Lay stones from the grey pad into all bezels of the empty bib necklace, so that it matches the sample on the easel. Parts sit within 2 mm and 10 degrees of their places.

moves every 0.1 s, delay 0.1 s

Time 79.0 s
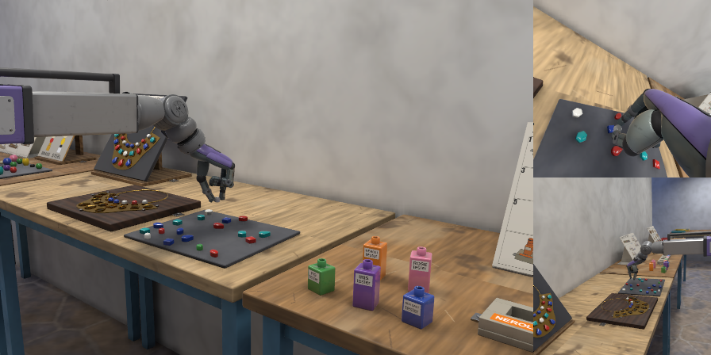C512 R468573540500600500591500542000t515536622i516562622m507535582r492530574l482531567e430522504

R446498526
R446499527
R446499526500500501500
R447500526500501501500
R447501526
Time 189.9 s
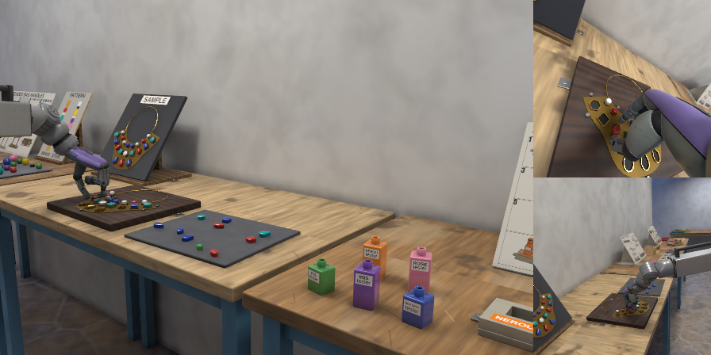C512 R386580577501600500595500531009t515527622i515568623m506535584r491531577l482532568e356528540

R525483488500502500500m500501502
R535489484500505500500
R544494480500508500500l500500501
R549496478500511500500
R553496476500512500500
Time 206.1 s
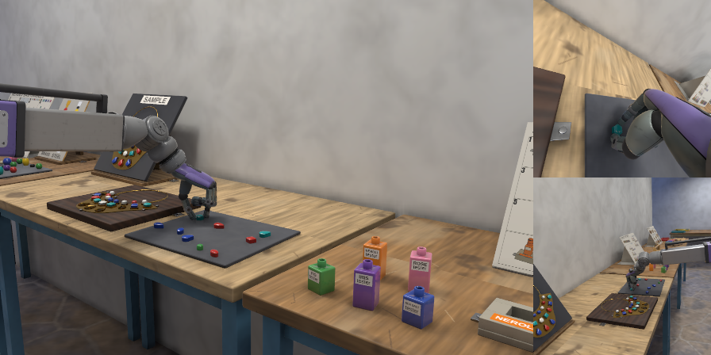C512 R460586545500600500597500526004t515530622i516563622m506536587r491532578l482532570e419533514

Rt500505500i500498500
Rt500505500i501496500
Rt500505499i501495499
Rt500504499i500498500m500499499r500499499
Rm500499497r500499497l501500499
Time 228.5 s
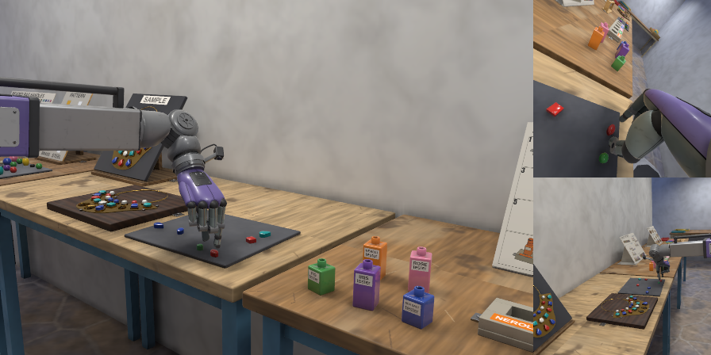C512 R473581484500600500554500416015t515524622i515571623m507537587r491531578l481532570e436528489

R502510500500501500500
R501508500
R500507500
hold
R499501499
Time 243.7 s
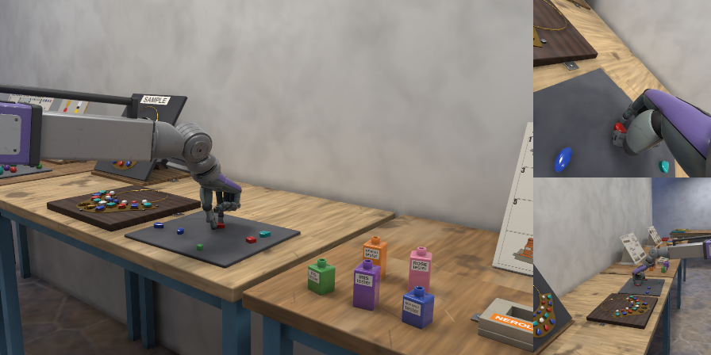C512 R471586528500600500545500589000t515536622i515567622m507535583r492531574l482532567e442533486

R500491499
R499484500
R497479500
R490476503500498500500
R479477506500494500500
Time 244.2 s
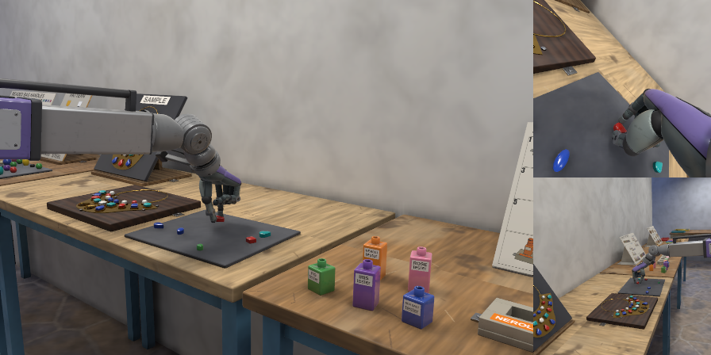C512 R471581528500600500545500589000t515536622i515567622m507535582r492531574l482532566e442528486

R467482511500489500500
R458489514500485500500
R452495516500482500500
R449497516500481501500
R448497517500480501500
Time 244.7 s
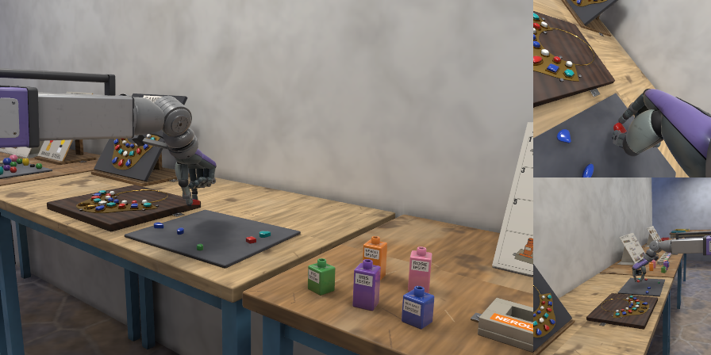C512 R454573534501600500527500596000t515536622i515567622m507535582r492531574l482532566e431522489

R448497517500480501500
R448497517501480501500
R449499517501481501500
R448500517500481501500
R447501518500480501500
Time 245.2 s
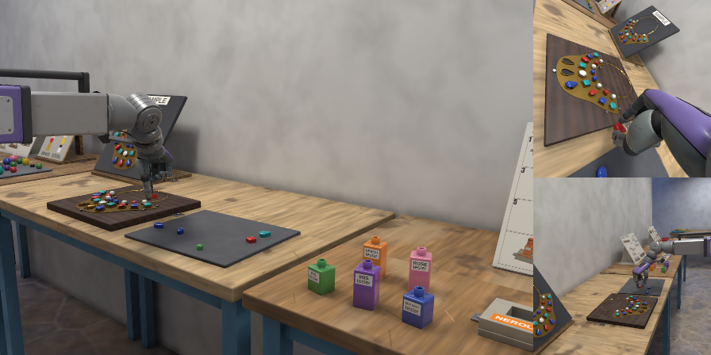C512 R428573543501600500493500600000t515536622i515567622m507535582r492531574l482532566e417521496

R448501517500480501500
R450502516500480501500
R453502515500480501500
R457502514501480501500
R465504512501481501500
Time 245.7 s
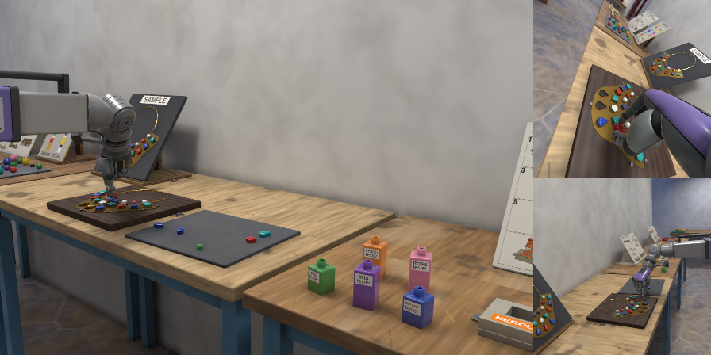C512 R402574552501600500459501591000t515536622i515567622m507535582r492531574l482532566e403522507

R473508509500481501500
R482511506500483501500
R492512502500486501500
R498509500500491500500
hold
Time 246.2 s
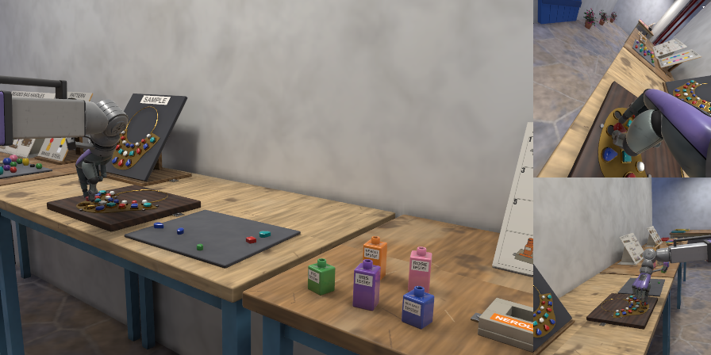C512 R389578556500600500433500574000t515536622i515567622m507535582r492531574l482532566e399526516

hold
hold
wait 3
R500501498
R500503497
R500503497
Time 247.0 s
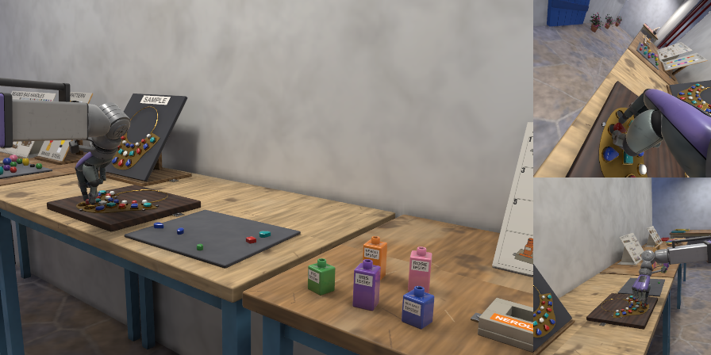C512 R389580556500600500430500572000t515536622i515567622m507535582r492531574l482532566e399527517

R500503497t501501500
R500503498
R500503499
R500502499
R500501499
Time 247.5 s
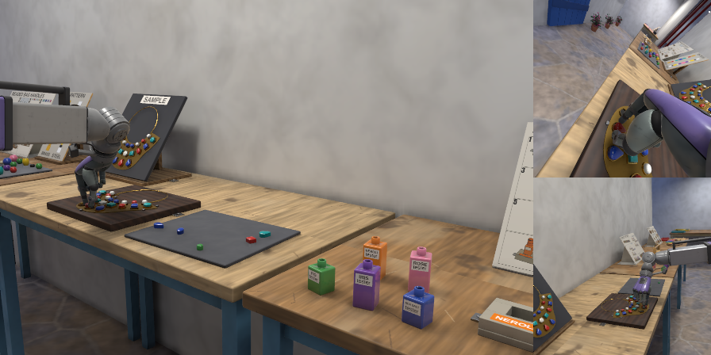C512 R389582556500600500430500572000t516536622i515567622m507535582r492531574l482532566e399529516

hold
hold
Rt500498500i500501500
hold
Rl501500500
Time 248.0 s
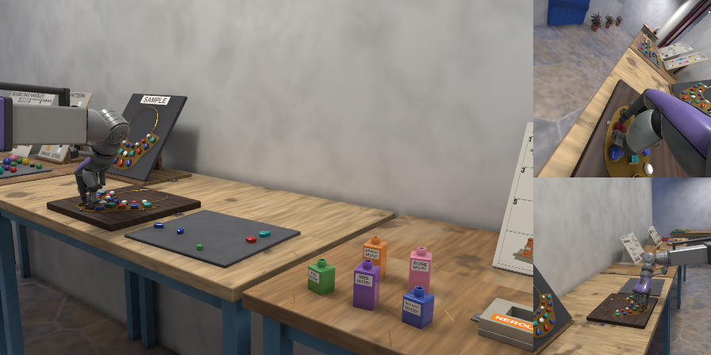C512 R389582556500600500430500572000t516536622i515568622m507535582r492531574l482532566e399529516

Rt499498500
Rt499498500
Ri499501500
Ri500501500
Ri500501500
hold
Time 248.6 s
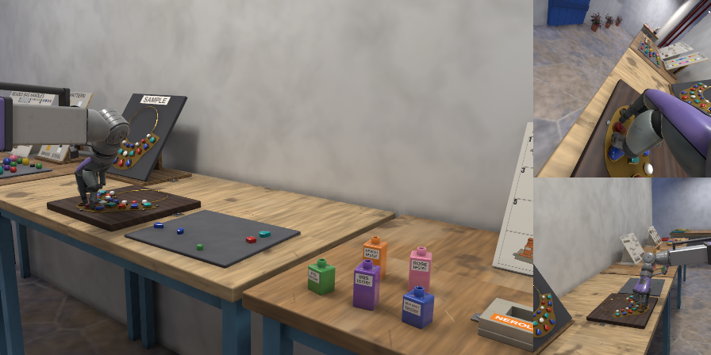C512 R389582556500600500430500572004t515533622i515569622m507535582r492531574l483532566e399529516

Rt500499500
hold
Rt500499500
Rt500499500
R500497499
R500494499
R500490499
R501487500
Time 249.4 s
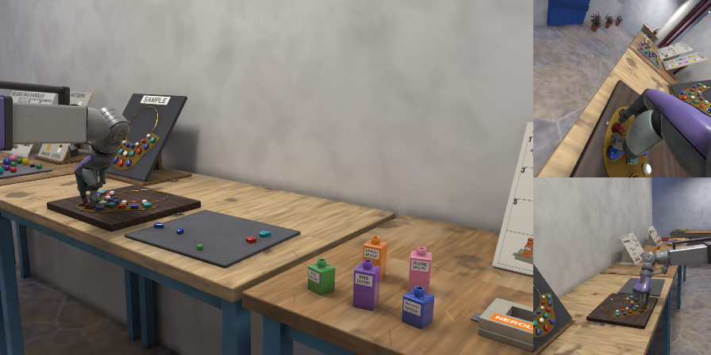C512 R389581556500600500430500572005t515532622i515569622m507535582r492531574l483532566e399529516

R502487501
R503491503
R503495503
hold
R501498499
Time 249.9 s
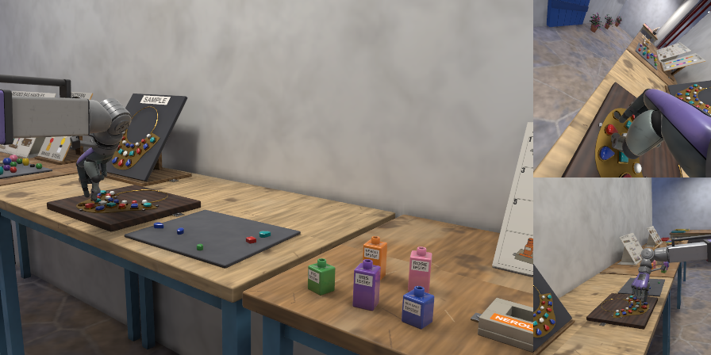C512 R390577557500600500430500572006t515532622i515569622m507535582r492531574l483532566e400525517

hold
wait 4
R503499496t501493500i500502500m499501503r500501503l500501502
R506498493
R508499490t500494500m500501503l500501502
R508500489m500501502r500500502l500500502
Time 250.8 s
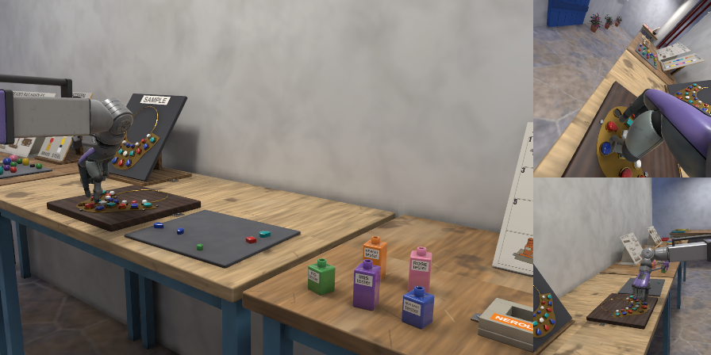C512 R392577555500600500430500572012t515526622i515571622m506536584r492532576l482533568e401524516

R506503491m500501502
R504505495
R502505498m500500501l500500502
R501503499
R500502499
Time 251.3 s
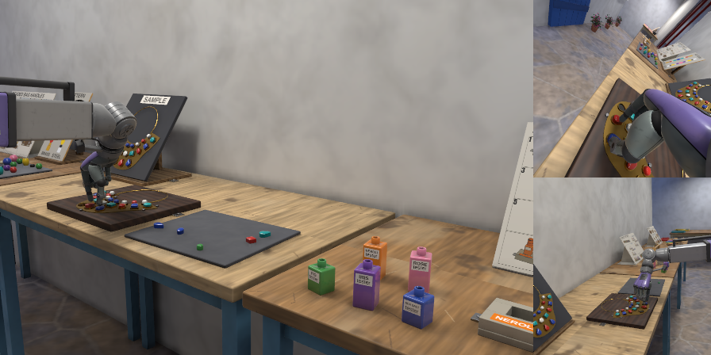C512 R394579553500600500430500572015t515524622i515571622m506537587r492531578l482532570e403526514

R500502499
R500502499
R500502499
hold
R500500499
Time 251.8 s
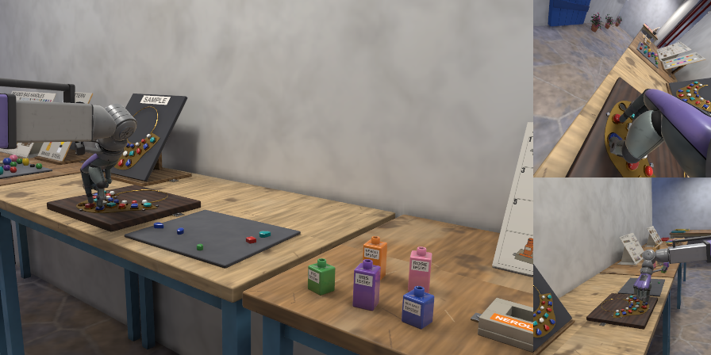C512 R394580553500600500430500572015t515524622i515571622m506537587r492531578l482532570e403527514

R500496499
R499492500i500500501
R496491504
R492492509
R491495510
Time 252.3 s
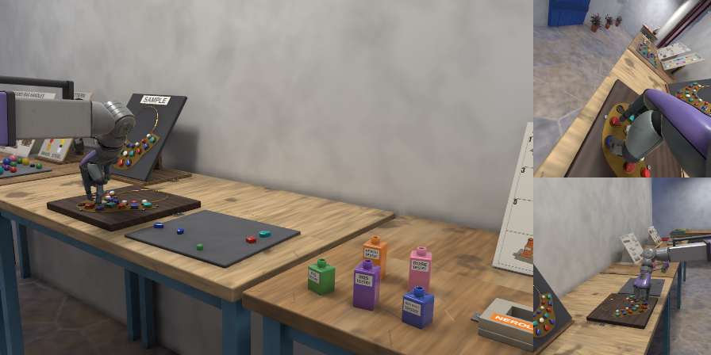C512 R393578554500600500430500572015t515524622i515571623m506536587r492531578l482532570e402525514

R493497508
R496499504
hold
hold
hold
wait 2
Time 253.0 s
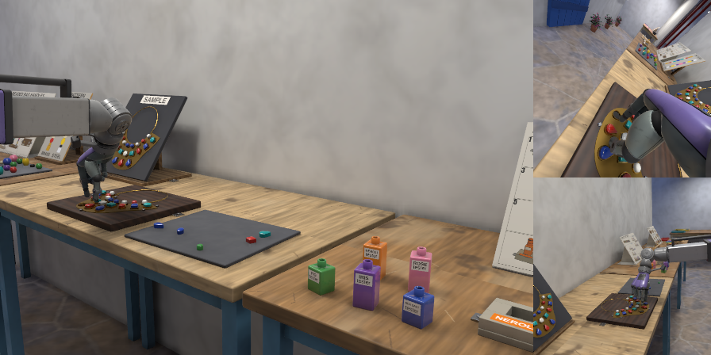C512 R390577557500600500430500572015t515524622i515571623m506536587r492531578l482532570e400525517

hold
R502495498t500502500i500498500
R505491496500501500500
R511491492500504500500
R518493488500508500500
R525495483500514500500
R530495480500518500500
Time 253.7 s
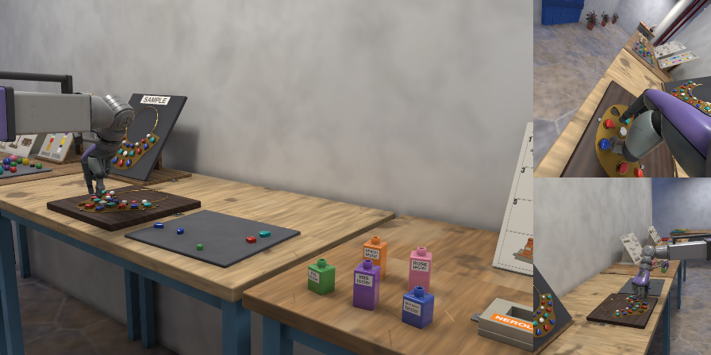C512 R394574554500600500434500576012t515526622i515569623m506536587r492531578l482532570e402522514

R535496476501520500500
R540496474501520500500
R542498472500520500500
R544499471499520500500
R543501471500520499500
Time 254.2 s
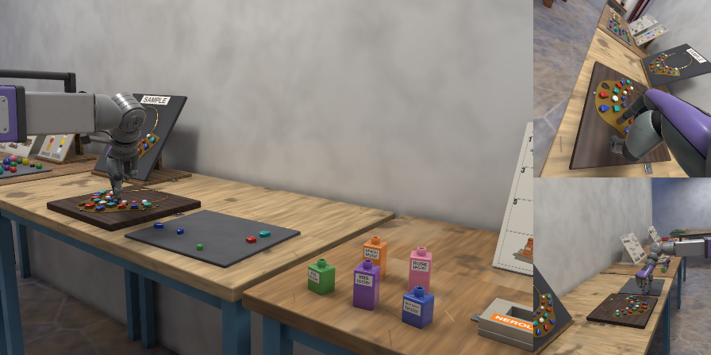C512 R412573543500600501463499593012t515526622i515569623m506536587r492531578l482532570e411521498

R542502472500520499500
R537503475500520499500
R532504479499520499500
R525508484499520499500
R517512488500519500500
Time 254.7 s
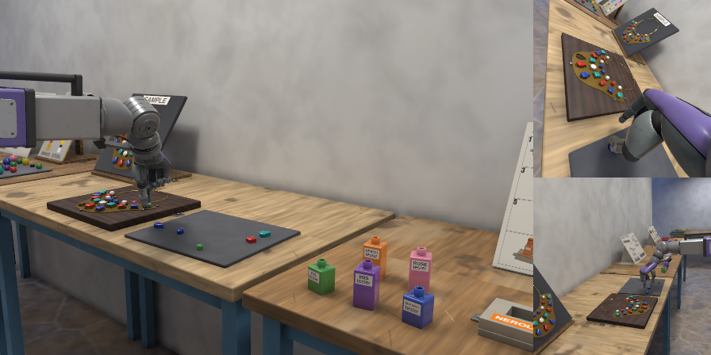C512 R431574531500600501494499600012t515526622i515569623m506536587r492531578l482532570e419522484

R509514493500516500500
R503512498500512499500
R500507500
R499502500500502499500
hold
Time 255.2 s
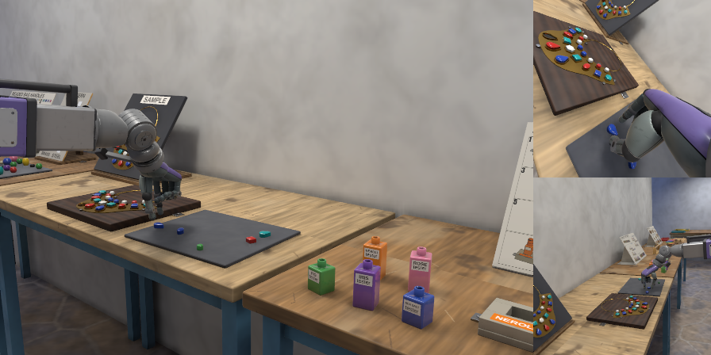C512 R437580527500600500522500597012t515526622i515569623m506536587r492531578l482532570e417527481

hold
hold
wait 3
R499504501500508500500
R499509502500515500500
R498511503500518500500
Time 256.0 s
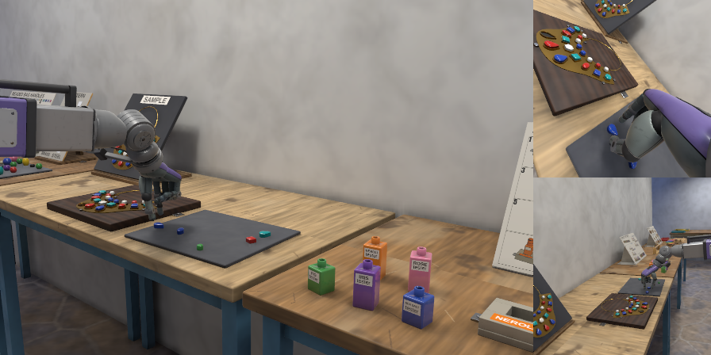C512 R437580527500600500526500597012t515526622i515569623m506536587r492531578l482532570e416527481

R498511503500517500500
R499509502500512500500
R500507500
hold
R500501499
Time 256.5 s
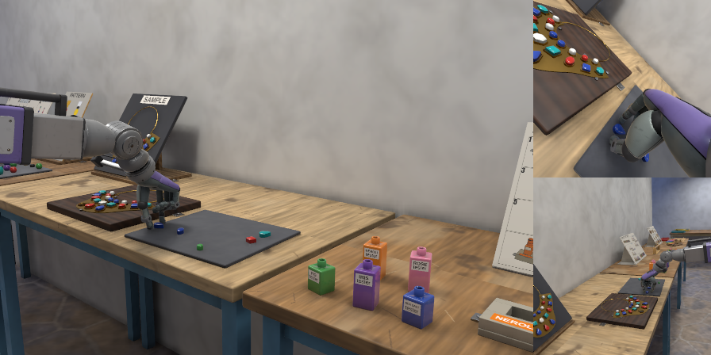C512 R437586528500600500548500588012t515526622i515569623m506536587r492531578l482532570e410532483

hold
hold
Rt500502500i500494499
Rt500504500i500493499
hold
Rt500504500i500499500
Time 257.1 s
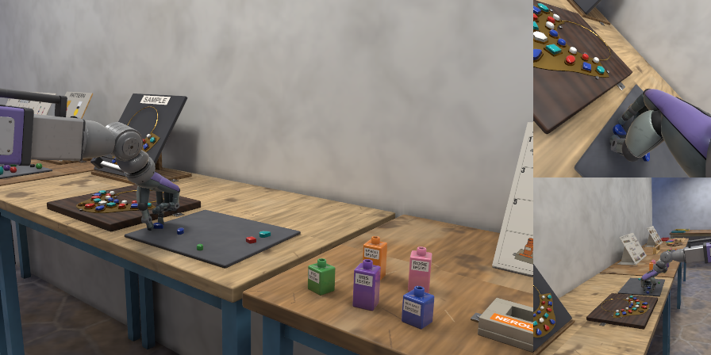C512 R436586528500600500548500588007t515528622i516564622m506536587r492531578l482532570e410532483

Rt500504500
Rt500504500
Rt500504500i500497500
Rt500505500i501496499
Rt500505500i501495499
